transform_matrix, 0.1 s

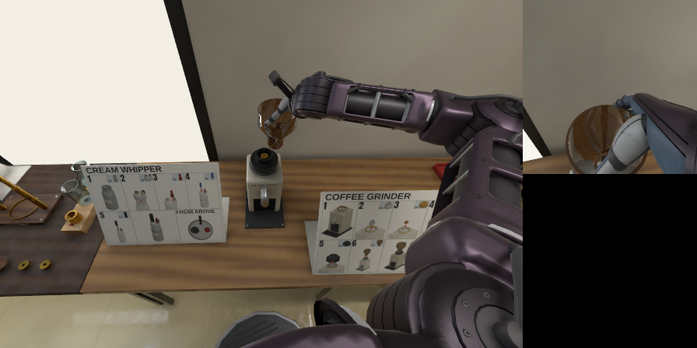R 561 -255 413, 49 38 -79, 61 -79 0, 81, tips 14 -19 98, 18 98 99, 4 98 101, -10 94 101, -24 89 85. Base. Head -22 51. Camera 121 -31 758, 58 -23 -78, -37 -93 0
matrix: 0.619 0.615 0.489 0.561 0.485 -0.789 0.378 -0.255 0.618 0.003 -0.786 0.413; gripper: 0.081; thumb: 0.014 -0.019 0.098; index: 0.018 0.098 0.099; middle: 0.004 0.098 0.101; ring: -0.010 0.094 0.101; little: -0.024 0.089 0.085
base: 0.000 0.000 0.000
head: -0.381 0.894

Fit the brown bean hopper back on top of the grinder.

matrix: 0.571 0.687 0.449 0.558 0.541 -0.726 0.424 -0.220 0.618 0.002 -0.786 0.406; thumb: 0.011 -0.013 0.100; index: 0.016 0.082 0.104; middle: 0.005 0.089 0.103; ring: -0.009 0.085 0.104; little: -0.023 0.089 0.085
